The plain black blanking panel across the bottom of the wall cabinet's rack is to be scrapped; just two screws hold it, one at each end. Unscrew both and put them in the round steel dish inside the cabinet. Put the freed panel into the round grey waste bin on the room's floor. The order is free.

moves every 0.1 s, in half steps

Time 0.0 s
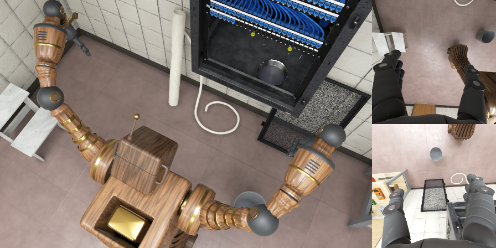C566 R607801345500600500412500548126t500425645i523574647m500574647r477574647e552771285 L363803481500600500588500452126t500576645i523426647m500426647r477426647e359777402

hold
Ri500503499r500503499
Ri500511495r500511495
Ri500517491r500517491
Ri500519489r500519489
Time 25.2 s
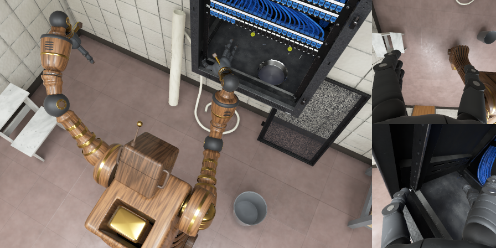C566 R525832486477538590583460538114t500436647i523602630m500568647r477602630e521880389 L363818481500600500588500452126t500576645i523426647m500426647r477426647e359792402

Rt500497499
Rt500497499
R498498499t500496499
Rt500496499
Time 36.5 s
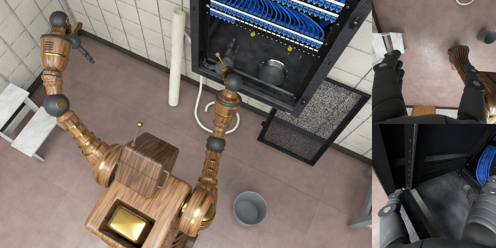C566 R528830486477538589583460539123t500427644i523602630m500568647r477602630e524879388 L363818481500600500588500452126t500576645i523426647m500426647r477426647e359792402

R488484501
R479496503t500509502
R482510496
R487518489t500503501
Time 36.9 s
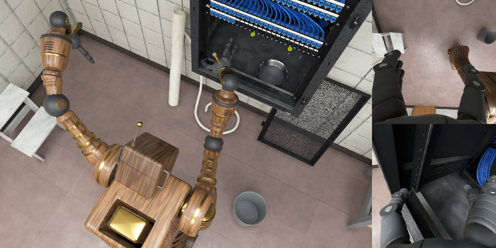C566 R524830485477538590583460538115t500436646i523602630m500568647r477602630e521879389 L363818481500600500588500452126t500576645i523426647m500426647r477426647e359792402

R495512491t500500501
R500502496t500496500
Rt500495499
Rt500495499
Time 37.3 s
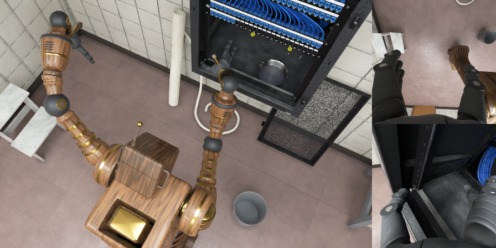C566 R524831484478538590583460538118t500433646i523602630m500568647r477602630e520881389 L363818481500600500588500452126t500576645i523426647m500426647r477426647e359792402

R499500502
R501500516t500498499
R505502527
R513508515
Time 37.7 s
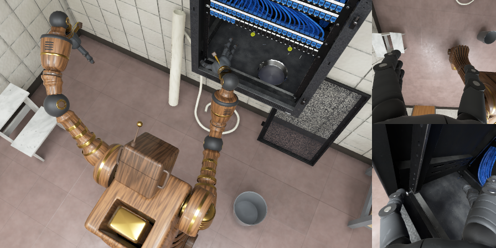C566 R524832487477538590583460538121t500429645i523602630m500568647r477602630e521880389 L363818481500600500588500452126t500576645i523426647m500426647r477426647e359792402

R518510500
R522504495
R521492495t500504502
R512482495t500506502
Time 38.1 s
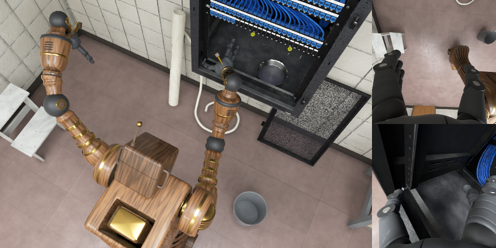C566 R528831486477538590583460538126t500425643i523602630m500568647r477602630e524880388 L363818481500600500588500452126t500576645i523426647m500426647r477426647e359792402

R501478498t500508503
R488484501t500509503
R479494503
R481508511t500507502
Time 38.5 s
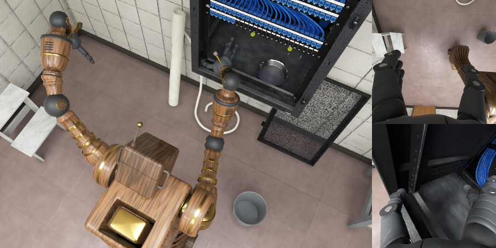C566 R525829486477538590583460538119t500431645i523602630m500568647r477602630e522878389 L363818481500600500588500452126t500576645i523426647m500426647r477426647e359792402

R492520516
R510524507
R521522499
R528512498t500504501
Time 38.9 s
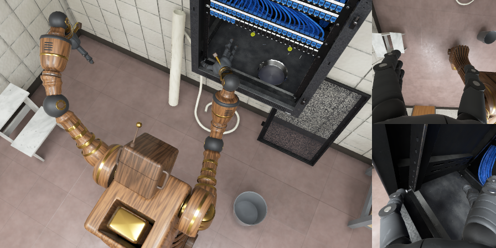C566 R526832487477538590583460538122t500429644i523602630m500568647r477602630e522880389 L362818481500600500588500452126t500576645i523426647m500426647r477426647e359792402

R524494496
R514482498t500507502
R503478499t500509503
R490484502
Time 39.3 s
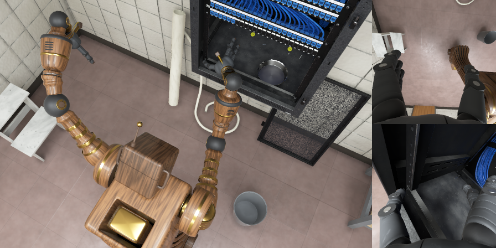C566 R527829486477538590583460538121t500430645i523602630m500568647r477602630e524878389 L363818481500600500588500452126t500576645i523426647m500426647r477426647e359792402

R479496505t500509503
R483510512t500506502
R492522516
R508526511t500503501
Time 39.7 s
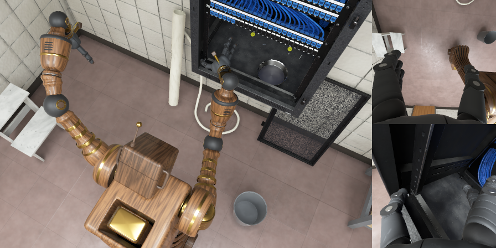C566 R524830487477538590583460538118t500433646i523602630m500568647r477602630e521879389 L362818481500600500588500452126t500576645i523426647m500426647r477426647e359792402

R521522502t500503501
R530514499t500503501
R529498496t500505501
R517484497
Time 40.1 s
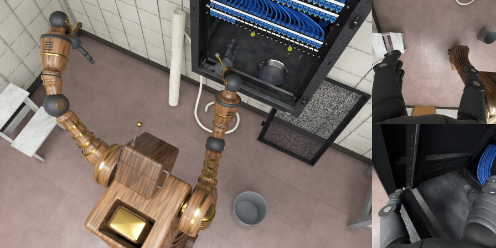C566 R528832486477538589583460539124t500427644i523602630m500568647r477602630e524880388 L363818481500600500588500452126t500576645i523426647m500426647r477426647e359792402

R503478499
R487484503t500509503
R479496503t500508502
R479508497
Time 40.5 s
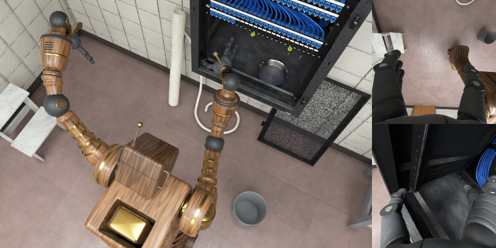C566 R525829486477538590583460538117t500434646i523602630m500568647r477602630e522878389 L363818481500600500588500452126t500576645i523426647m500426647r477426647e359792402

R487518489
R498512490t500501501
R501502494t500497500
Rt500495499
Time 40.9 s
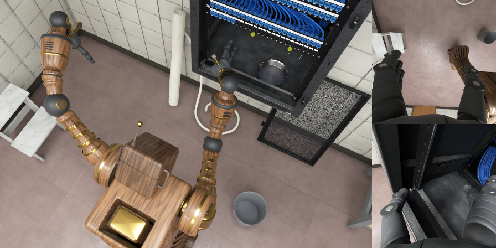C566 R524831484478538590583460538116t500434646i523602630m500568647r477602630e520881389 L363818481500600500588500452126t500576645i523426647m500426647r477426647e359792402

hold
R498500504
R500502518t500498499
R505502527
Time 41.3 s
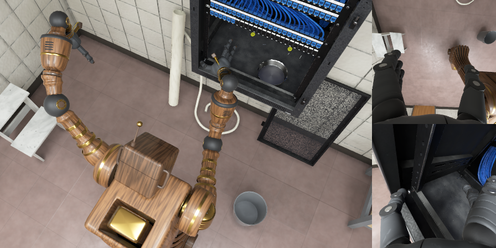C566 R524832487478538590583460538120t500431645i523602630m500568647r477602630e520881389 L363818481500600500588500452126t500576645i523426647m500426647r477426647e359792402

R513506515
R517510502
R521506497
R521492495t500504502
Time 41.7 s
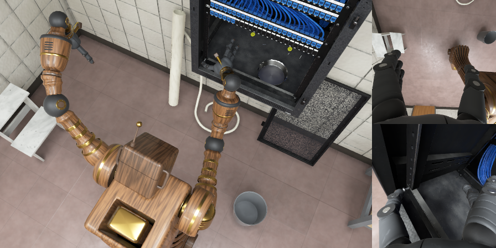C566 R527833487477538590583460538125t500426643i523602630m500568647r477602630e523880388 L362818481500600500588500452126t500576645i523426647m500426647r477426647e359792402

R513480495t500506502
R502476496t500508503
R487484500t500509503
R478496505t500509503
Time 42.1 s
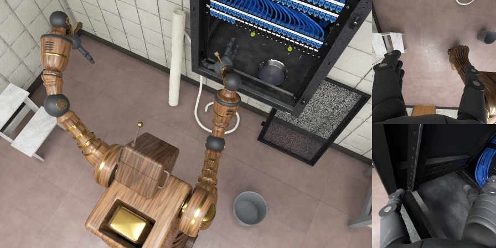C566 R526829486477538590583460538121t500429645i523602630m500568647r477602630e523878389 L363818481500600500588500452126t500576645i523426647m500426647r477426647e359792402

R481510511t500507502
R495520515
R512522508
R521524502t500503501
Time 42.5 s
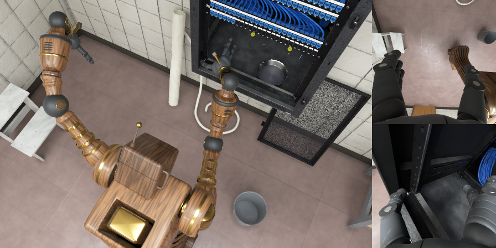C566 R525832487477538590583460538121t500430645i523602630m500568647r477602630e522879389 L362818480500600500588500452126t500576645i523426647m500426647r477426647e359792402

R527514500
R524496496
R514482498
R503476499t500509503
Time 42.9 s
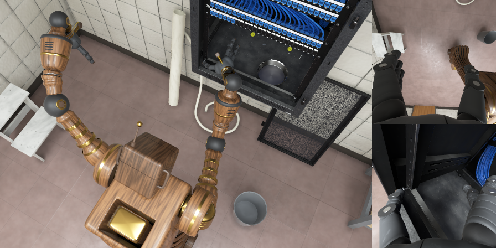C566 R528830486477538589583460539124t500427644i523602630m500568647r477602630e524879388 L363818481500600500588500452126t500576645i523426647m500426647r477426647e359792402

R490484502t500510503
R479496503
R481510497
R489518490
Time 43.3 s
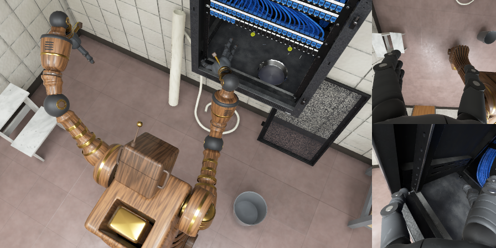C566 R524830485477538590583460538116t500435646i523602630m500568647r477602630e521879389 L363818481500600500588500452126t500576645i523426647m500426647r477426647e359792402

R496514489t500501501
Rt500498500
Rt500495499
Rt500495498
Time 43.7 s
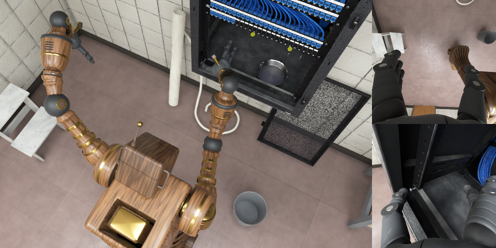C566 R524831484478538590583460538117t500433646i523602630m500568647r477602630e520881389 L363818481500600500588500452126t500576645i523426647m500426647r477426647e359792402

R500498500t500497498m500499500
R504492493499500502500
R507482481498502504500t500502500i500501499m500497500r500501499
R511458472497504510500t500506501i500500499m500492502r500500499
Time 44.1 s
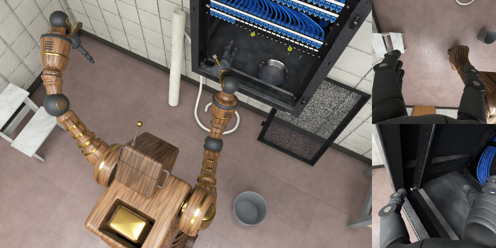C566 R525829482478538590585462537116t500432645i523601630m500566647r477601630e521881389 L363818481500600500588500452126t500576645i523426647m500426647r477426647e359792402

R511434468497506516500t500503500i500501499m500498500r500501499
R510418462495508520500t500503501m500495501
R509416460493508523500t500512502i500500499m500480502r500500499
R505426462492508525500t500502499i500503497m500498499r500503497
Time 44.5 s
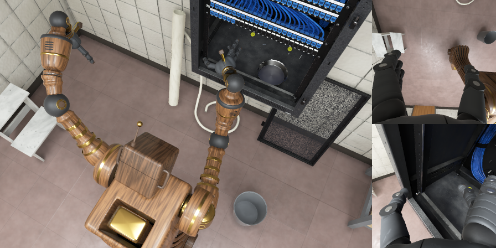C566 R527811474477538589592478533098t500439646i523599632m500554649r477599632e528869389 L363818481500600500588500452126t500576645i523426647m500426647r477426647e359792402

R503442468491508527500t500505499m500500498
R498458477489508526500t500499498m500503497
R496472485489506526500t500504499m500499499
R493484492489506526500t500503500m500496500
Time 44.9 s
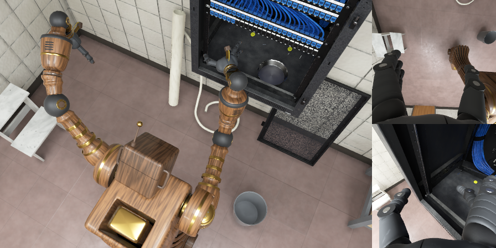C566 R527803469474541588596500529097t500441645i523599632m500556647r477599632e531860389 L363818481500600500588500452126t500576645i523426647m500426647r477426647e359792402

R491490496488508525500t500505500m500495500
R491490496488508525500t500504500m500495500
R492490494488508525500t500508500m500495500r500503497
R494490495488508525500t500509500m500495500
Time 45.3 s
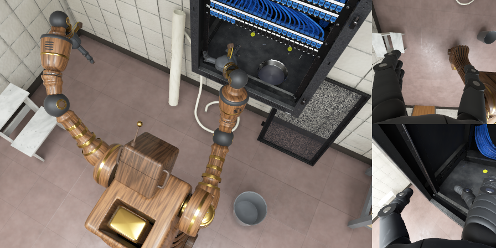C566 R525801468471544585595521521086t500447645i523599632m500550647r477599632e532856388 L363818481500600500588500452126t500576645i523426647m500426647r477426647e359792402

R496490496488508525500t500509500i500503497m500495500
R498492495486510524500t500508500m500495500
R498492495486510524500t500507500m500495500
R498494495485510526500t500506500m500495500
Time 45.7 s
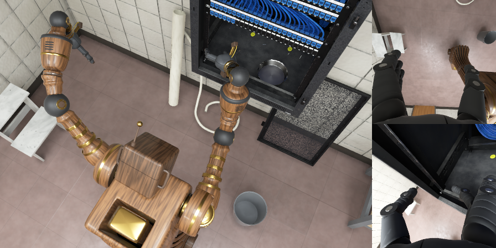C566 R524800467469547583591539513073t500454645i523599633m500545647r477599633e532852388 L363818481500600500588500452126t500576645i523426647m500426647r477426647e359792402

R500496496483510525500t500506500m500495500
R498496495484510523500t500507500m500495500
R498496495484512523500t500507500m500491500
R498498495484512523500t500504500m500495500
